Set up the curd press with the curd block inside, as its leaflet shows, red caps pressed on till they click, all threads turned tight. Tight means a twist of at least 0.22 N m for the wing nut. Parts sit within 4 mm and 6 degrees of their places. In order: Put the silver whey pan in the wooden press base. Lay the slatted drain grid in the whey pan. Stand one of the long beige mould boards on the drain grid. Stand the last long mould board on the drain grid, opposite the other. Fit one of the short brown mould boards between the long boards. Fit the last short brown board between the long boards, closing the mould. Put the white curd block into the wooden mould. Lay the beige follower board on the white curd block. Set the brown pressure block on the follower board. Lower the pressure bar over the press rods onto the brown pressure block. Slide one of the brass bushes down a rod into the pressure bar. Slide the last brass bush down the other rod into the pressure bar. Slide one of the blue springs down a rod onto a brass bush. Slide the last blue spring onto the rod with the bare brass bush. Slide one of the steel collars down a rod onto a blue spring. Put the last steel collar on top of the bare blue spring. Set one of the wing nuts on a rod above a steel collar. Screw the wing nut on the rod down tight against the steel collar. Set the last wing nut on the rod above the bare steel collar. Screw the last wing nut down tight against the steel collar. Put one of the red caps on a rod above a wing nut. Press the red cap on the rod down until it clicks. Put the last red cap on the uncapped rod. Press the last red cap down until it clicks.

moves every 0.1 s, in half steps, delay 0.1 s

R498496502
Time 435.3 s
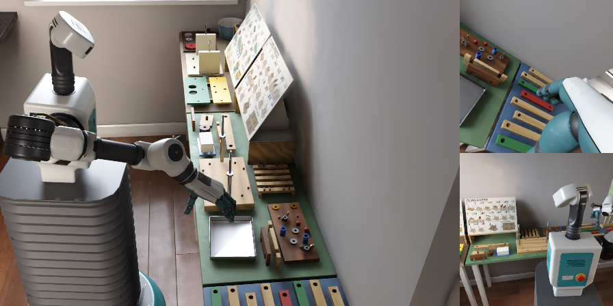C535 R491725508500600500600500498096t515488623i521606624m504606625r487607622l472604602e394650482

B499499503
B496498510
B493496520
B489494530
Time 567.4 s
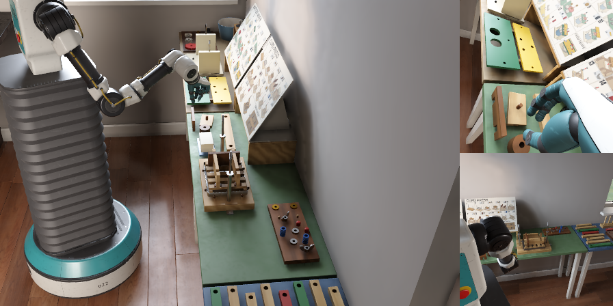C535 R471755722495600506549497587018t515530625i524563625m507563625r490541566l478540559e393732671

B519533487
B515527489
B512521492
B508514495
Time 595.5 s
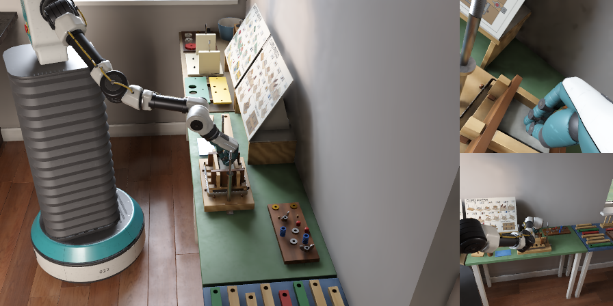C535 R504769627500600500600500510000t516541624i524547625m506547625r490540561l479540555e405705647

R494502500r500501497l500501498
R494488500500500500500l500501498
R494474500r500501498l500501498
R496462500r500501498
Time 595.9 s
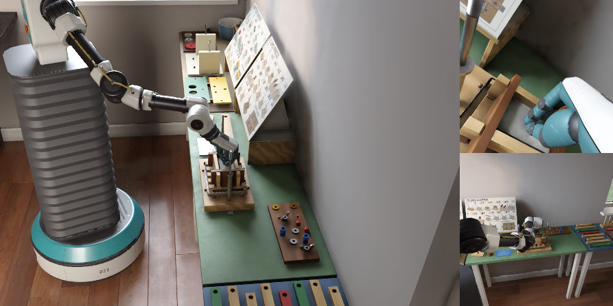C535 R504769627500600500600500509000t515542624i524548625m506547624r490541558l479541553e404705647

R496462502l500501499
R496472504r499501499l500501499
Rr499502499
Rt500506498i499499499m500500499r500501501l500500501
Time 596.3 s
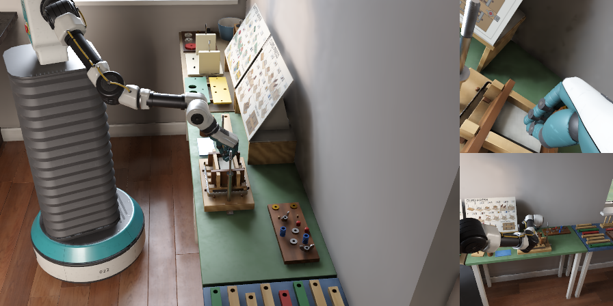C535 R504763626500600500600500509000t515542624i524548625m506547624r490542556l478542551e402703643

Rr500500502l501499502
Rt500505498m500500499
Rt500503499i499499499m500501500
R492486503t500502499r500500502l500499501
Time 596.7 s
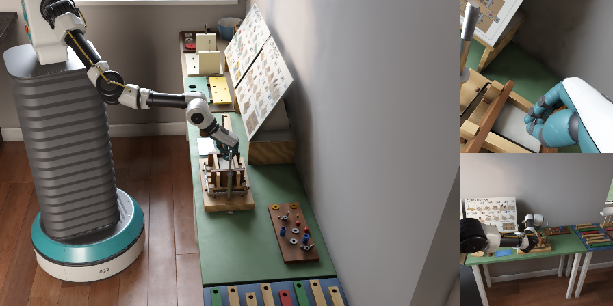C535 R504763627500600500600500509000t516542624i524550625m506548624r490542558l479541553e402703643

R488466501l500499501
R474458502500502500500t500500499i500499500m500502500l500500502
R458464507t500494500i501506501m500508501r500498503l500500502
R443478514500502500500t500487501i502513501m500515502r500498504l500500503
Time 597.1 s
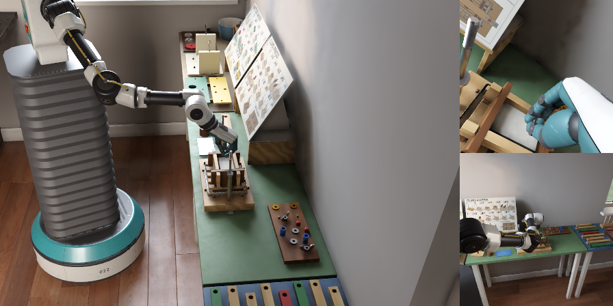C535 R502758627500600500600500508000t516542624i524551625m506549624r490542560l478540554e399701638

R439484522500502500500t500486501i501515501m500516501r500499503l500500503
R439496542500504500500i500511499r500500502l500500502
R438508564500504500500i499505499m500504499r500500502l500500502
R440522586502504502500m500501500r500500502
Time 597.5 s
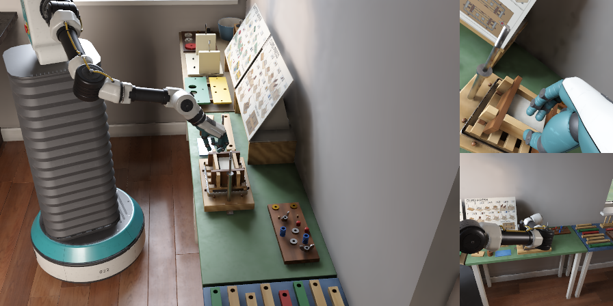C535 R491756631500600499600500506022t515528624i525565626m506566625r490540563l478540557e388687623

R447526602502504502500r500500502
R459526607502506500500l501499501
R472524610r500500501
R480524612500504500500
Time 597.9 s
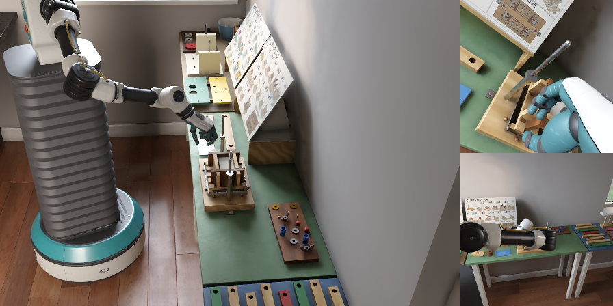C535 R481761649500600500600500503025t516527624i524566625m506567625r490540566l478540559e382690622

R486524617500504500500
R490524617500504500500
R494524617500504500500
R498524616500504500500
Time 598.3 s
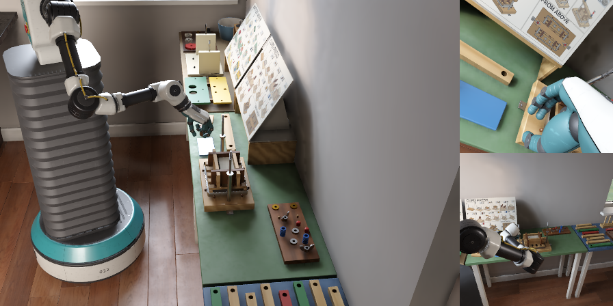C535 R477766671500600500600500500025t516527624i524566625m506567625r490540566l479539559e377719641

R500522616500504500500
R502522616500504502500
R504520614500504500500
R506520614500504500500
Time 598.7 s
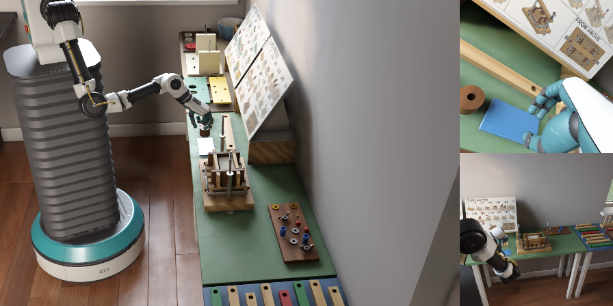C535 R477771694500600500600500497025t516527624i524566625m506567625r490540566l479539559e377735670

R508520616500504500500
R510518616500504500500
R510518614500504500500
R512518609500504498500
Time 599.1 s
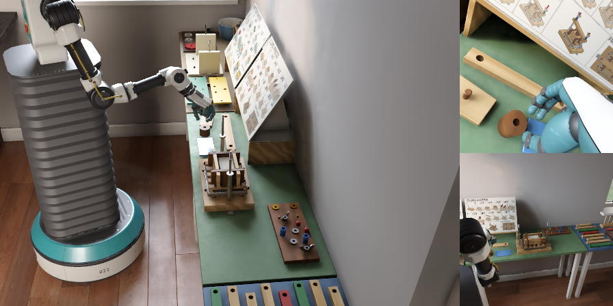C535 R479775717499600500600501495025t516527624i524566625m506567625r490540566l479539559e378738696

R511516603500504498500
R510512586500504498500
R506506562
R502502532500502500500
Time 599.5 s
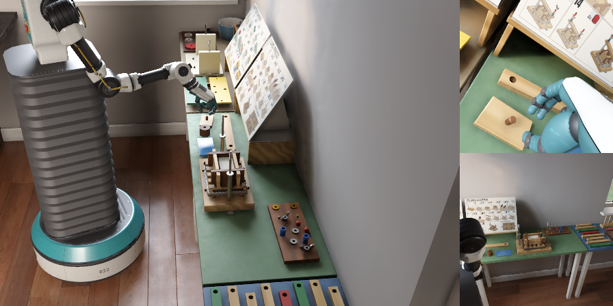C535 R481779738500600500600500492025t516527624i524566625m506567625r490540566l479539559e381734714

hold
hold
hold
hold
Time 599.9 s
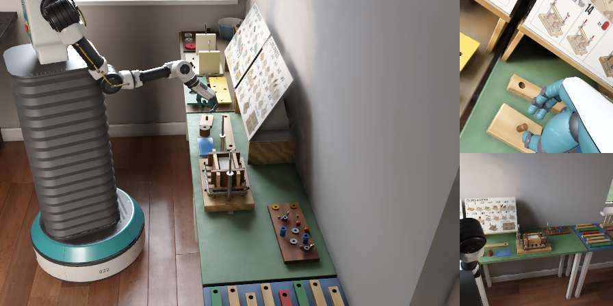C535 R482780742500600500600500491025t516527624i524566625m506567625r490540566l479539559e382733717

R496510500
R496524500
R496532500
R498528500
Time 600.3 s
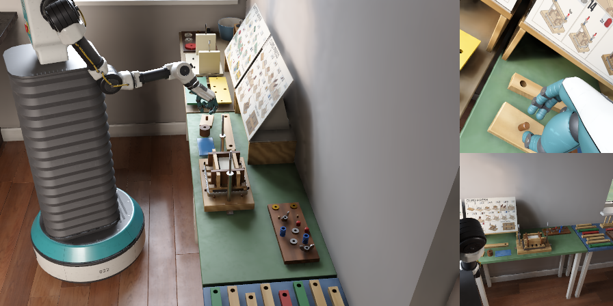C535 R482782741500600500600500491025t516527624i524566625m506567625r490540566l479539559e382733717

R498526500
R498520500
R498512502
hold
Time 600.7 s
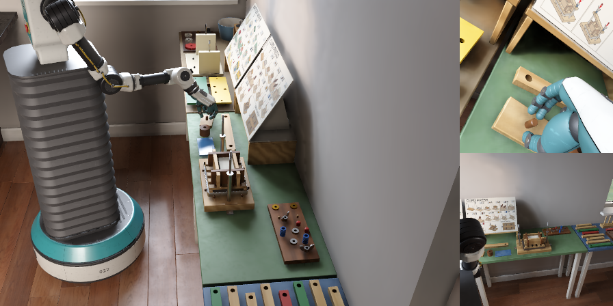C535 R482789741500600500600500491025t516527624i524566625m506567625r490540566l479539559e382733716

hold
hold
Rt499505500i500496500m500495500
hold
Ri500496500m500495500
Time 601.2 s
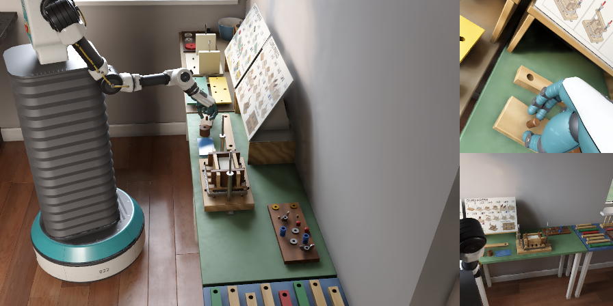C535 R482789741500600500600500491021t515529624i524564625m506564626r490540566l479539559e382733716

Rt500504500i500496500m500495500
Rt500504500i500496500m500495500
Rt500504500i500496500m500495500
Rt500504500i500495500m500494500
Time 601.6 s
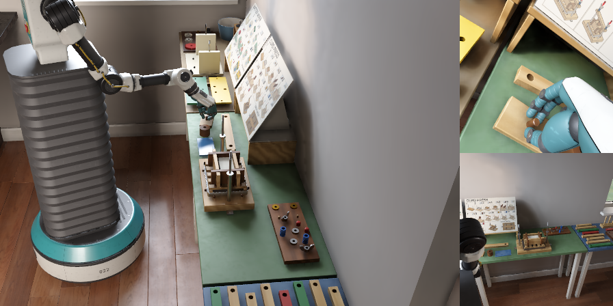C535 R482789741500600500600500491009t515534624i524559625m506558626r490540566l479539559e382733716

Rt500504500i500495500m500497500
Rt500499500i500495500m500500499
Rt500499500i500495500
Rt500505499i499499500m500496499
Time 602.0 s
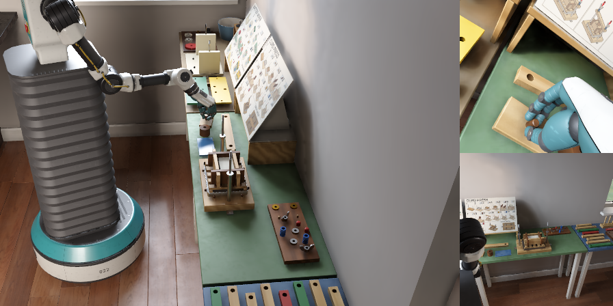C535 R482789741500600500600500491006t515535625i524554626m506557626r490540566l479539559e382733716

Rt501511497i499499499m500494498r500500498l500500499
Rt501513496i499499498m500493498r500500497l501500497
Ri499497498
Rt500510497r500500497
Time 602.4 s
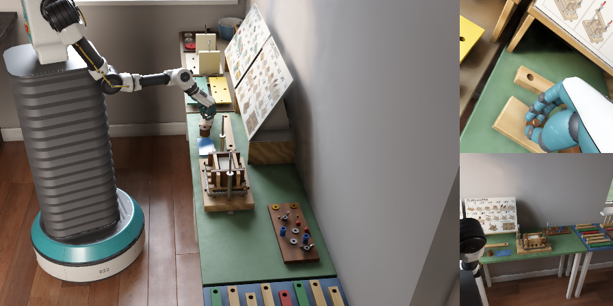C535 R482789741500600500600500491004t515537624i524554625m507556626r490540564l479539557e382733716

Ri499496499m499493497r500500497l500500498
Rl500500498
Rr500500497l500500498
Rr500500497l500501498
R498492500
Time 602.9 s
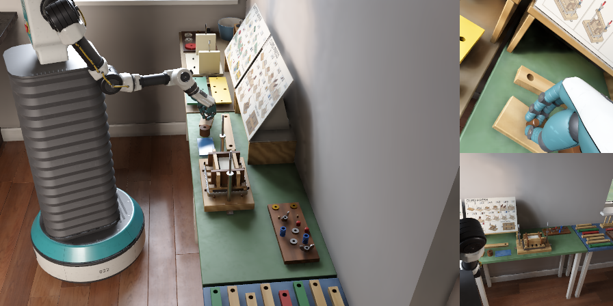C535 R482789741500600500600500491003t515536624i524554625m506556626r490540560l479539554e382733716

R498476498500498500500r500501498l500501498
R497454490
R496436466500496500500
R494426440500494500500r499501499l500501499
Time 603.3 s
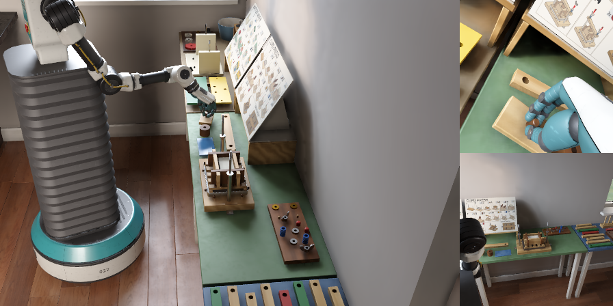C535 R482782739500600500600500492003t515536624i524554625m506556626r490541558l479541552e381734715

R492430416500494500500
R493440404500492500500t500512496m500493497l500501499
R493452394500492500500t500513496i499495499m500492497r500501499
R494456392500492500500t500512496i499496498m499493497
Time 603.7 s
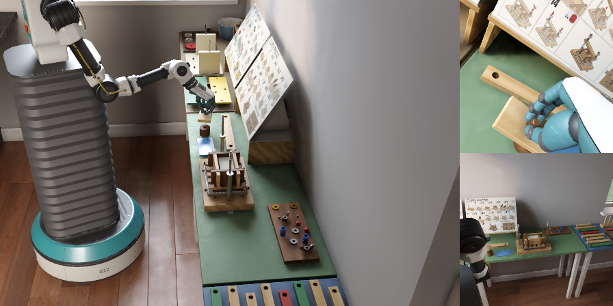C535 R481771723500600500600500497003t515537624i524554625m507556626r490541557l478542551e380737704

R494460392500494500500t499510497i499497499m499493497r500501499
R496462392500492500500r500501499
R496466390498492500500
R498468390500492500500
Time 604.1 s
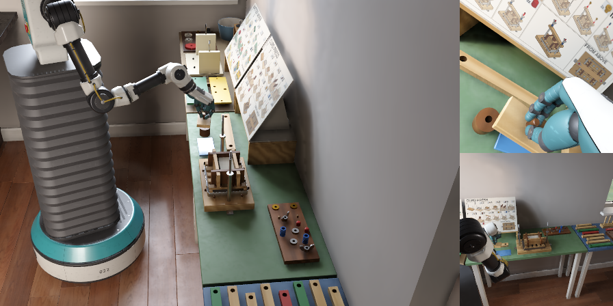C535 R480764701500600500600500502003t515537624i524554625m506556626r490543556l478542551e381736680

R500472388500494500500
R502474388500494500500
R506476387500492498500
R508476387500492498500
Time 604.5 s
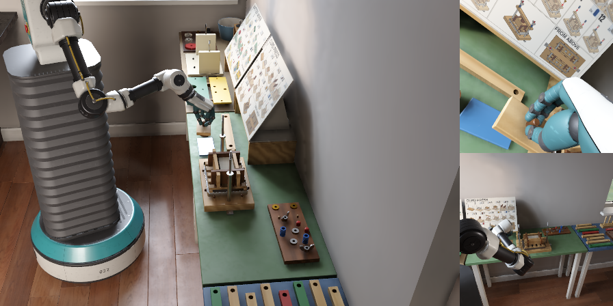C535 R481759678501600500600499507003t515537624i524554625m506556626r490543556l478542551e382724650

R510478389500492500500
R512478387500494500500t500511496i499496498
R518482388500494500500
R524484390500492500500t500512496m500492496
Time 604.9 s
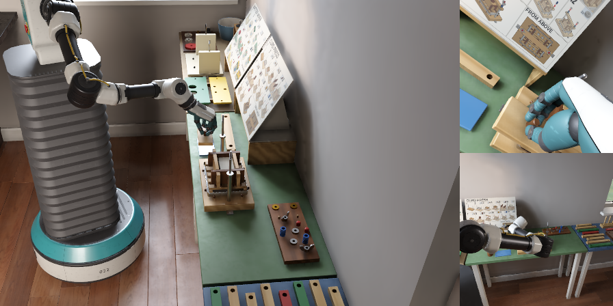C535 R483756656501600500599499512003t515537624i524554625m506556626r490543556l478542551e384696626

R535486393498492498500t500511497
R543488397498494498500t500512496
R545496421500496498500t500513496i499496499m499491496
R546504445500494500500
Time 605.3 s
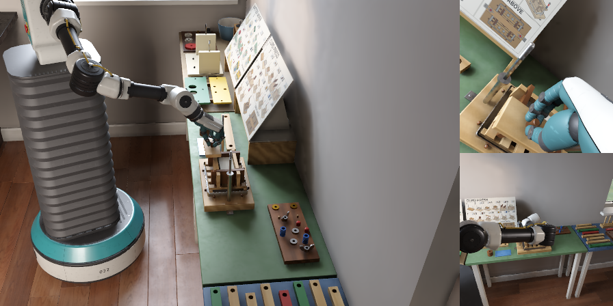C535 R492754632502600500599498517003t515537624i524554625m507556626r490543556l478542551e389686624

R546510463
R543510481498496500500
R536508495498496500500
R520504503
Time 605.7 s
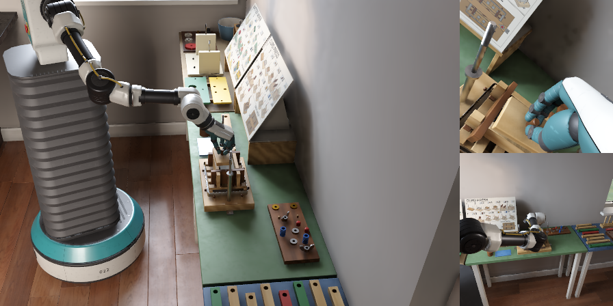C535 R500756627501600500598499520003t515537624i524554625m507556626r490543556l478542551e396697633

hold
hold
hold
hold
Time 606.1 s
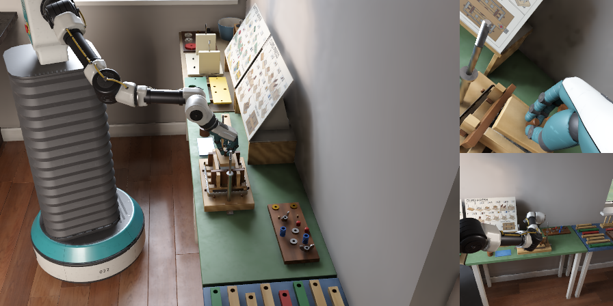C535 R502757627501600500598499521003t515537624i524554625m507556626r490543556l478542551e400699638

hold
R496494504
hold
hold
hold
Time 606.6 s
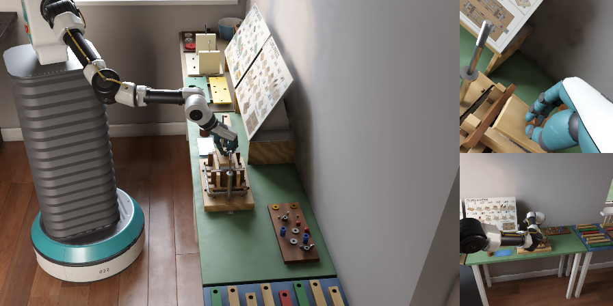C535 R502757627501600500598499521003t515537624i524554625m507556626r490543556l478542551e400699638

R498496502498504498500
R498500502496506496500
R498502504496508494500
R496502504496508494500
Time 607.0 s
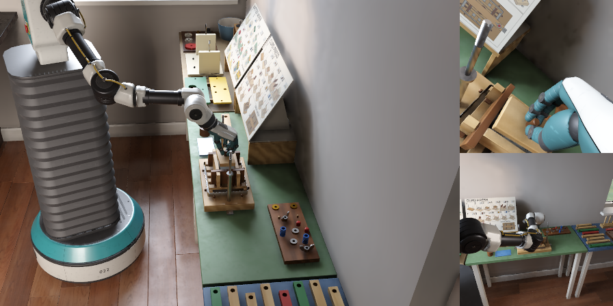C535 R503758627503600498598498518003t515537624i524554625m507556626r490543556l478542551e399700637

R498500504496508496500
R498500502496508496500
hold
hold
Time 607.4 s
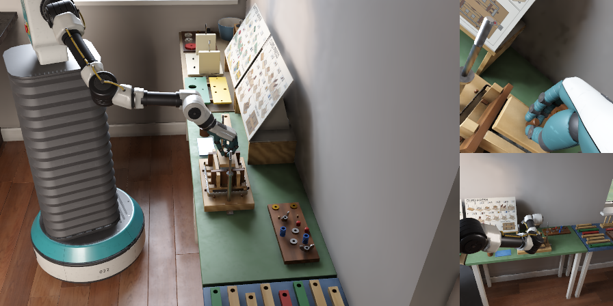C535 R503758627506600495599495513003t515537624i524554625m507556626r490543556l478542551e397702637

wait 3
R496498502
R496504502498500502500
R496508502
R498508502
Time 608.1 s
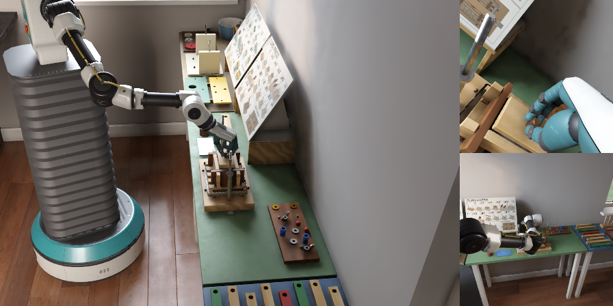C535 R503760627505600495599496513003t515537624i524554625m507556626r490543556l478542551e397702638

R498506502
R498506502
R496504502
hold
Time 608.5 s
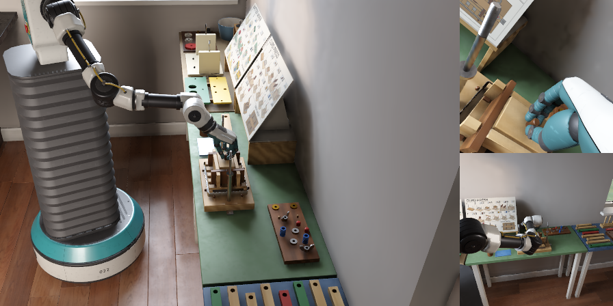C535 R503762627505600495599496513003t515537624i524554625m507556626r490543556l478542551e398703639

hold
R498496502
hold
hold
R498502502498502500500
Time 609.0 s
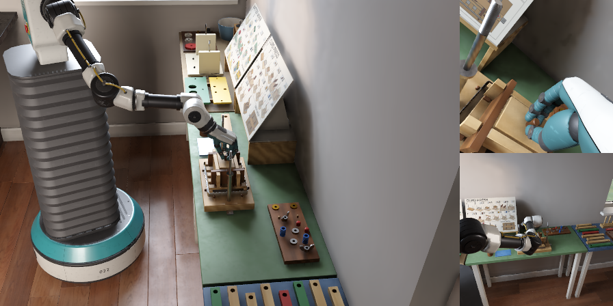C535 R503762627505600495599496513003t515537624i524554625m507556626r490543556l478542551e398704640

R498510504t500510497i499497499m499492497
R498508504498500498500t500503499i500499500m500497499
R498500502t500499500i500501500m500501500
Rt500497500i500504500m500504500
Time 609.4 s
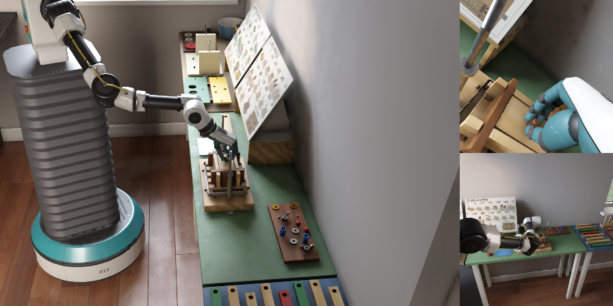C535 R503764627505600494599496512003t515536625i524554625m506556627r490543556l478542551e398705641

Rt500496500i500506500m500506500
Rt500494500i500509500m500508499r500498504l501498502
Rt500496500i500506500m500504499r500499504l500499503
Rt500499500i500503500m500501499r500498507l501498506
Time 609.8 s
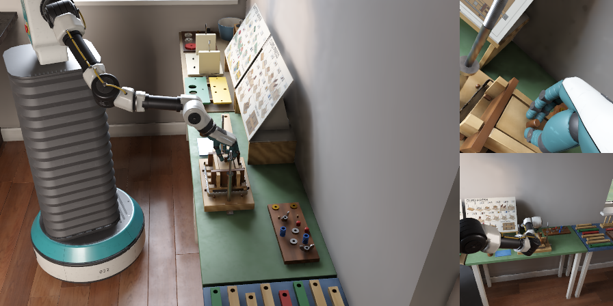C535 R503764627506600493599495512014t515532625i524559625m506562626r490542556l478541551e398705641

Rl500499505
R496496502r500500504l500499502
Rr500500502l500500502
Rr500500502
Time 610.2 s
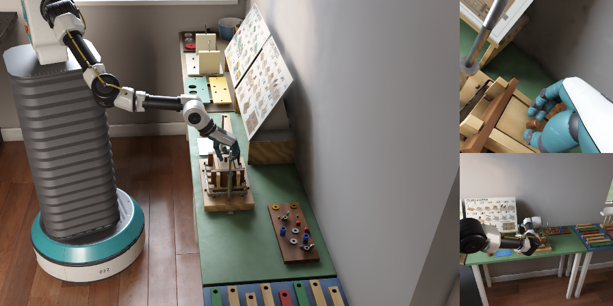C535 R503764627506600493599495512017t515531625i524563625m506563625r490540564l478539558e398705641

Rr500500502
Rr500500502l501500501
R496484502
R496464502l500500501
R497438508t500489500i500512500m500511500
R493414521t500479500i500521500m500521500
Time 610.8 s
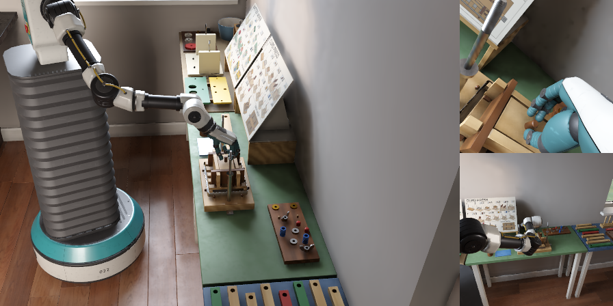C535 R503762627506600493599495512017t515531625i524562625m506563625r490540566l479539559e397704639

R489400537500502502500m500519500
R484396551502502502500
R481402568502500502500
R478412582502500502500
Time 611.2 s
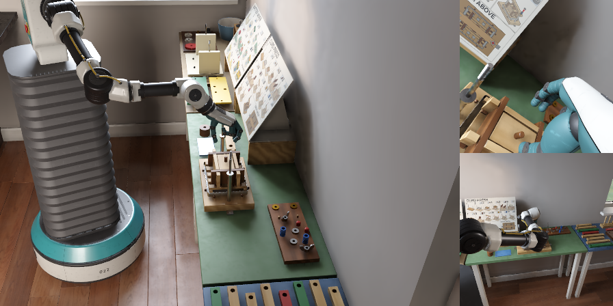C535 R502744633505600493599496511057t515511625i524583625m506583625r490540566l478539559e394693630

R477426596504500504500
R473444604
R472464610
R472486614502500502500
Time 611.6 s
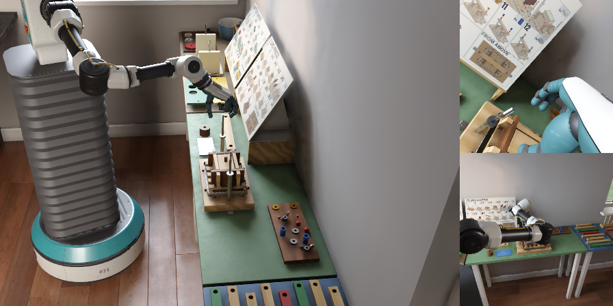C535 R497730651504600495599497511059t515510625i524583625m506584625r490540566l478539559e394684625

R472506616
R472524616502500502500
R474538610
R473552606502500502500
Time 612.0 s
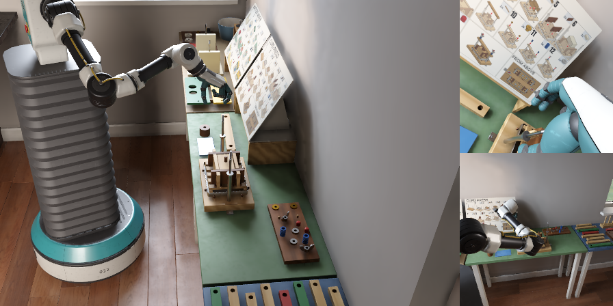C535 R491731676503600496599498511059t515510625i524583625m506584625r490540566l478539559e396712645

R475564600
R476574592502500502500
R478580586
R480586580502500502500
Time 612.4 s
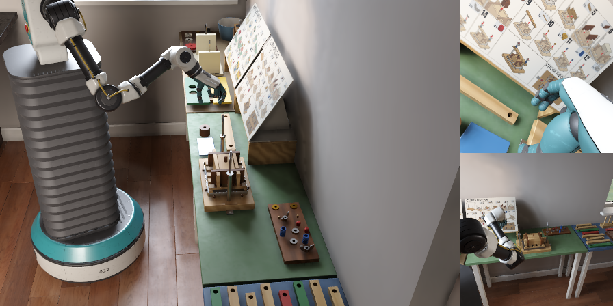C535 R487742693502600498599498511059t515510625i524583625m506584625r490540566l478539559e393726664

R481592572
R483596565
R484598559502500502500
R486596551
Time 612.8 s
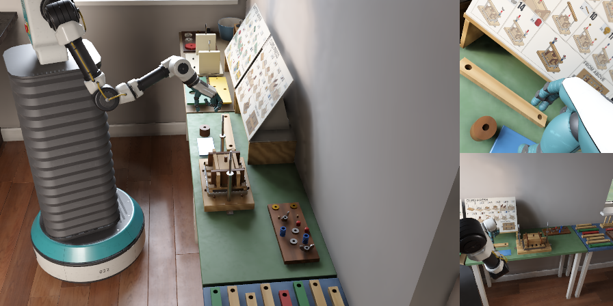C535 R483764709501600499599500511059t515510625i524583625m506584625r490540566l478539559e383736686

R489580539
R490560529
R495534516
R496514506
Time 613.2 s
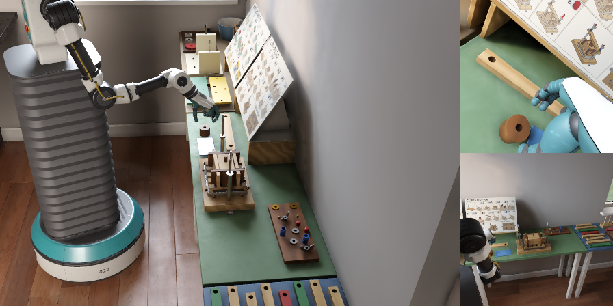C535 R481778716500600500599500511059t515510625i524583625m506584625r490540566l478539559e380737692

hold
R498496500
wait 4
R500498502
hold
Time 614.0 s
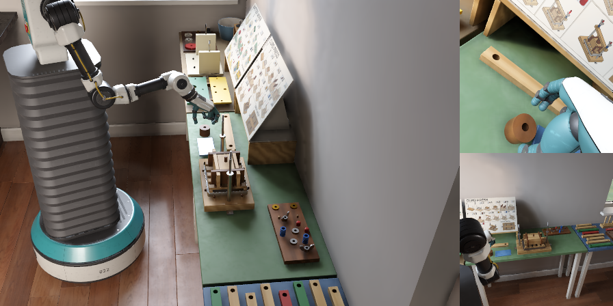C535 R481780717500600500599500511059t515510625i524583625m506584625r490540566l478539559e379738693

hold
R498496500
hold
R498498500
R498510500
R496524500
R496530500
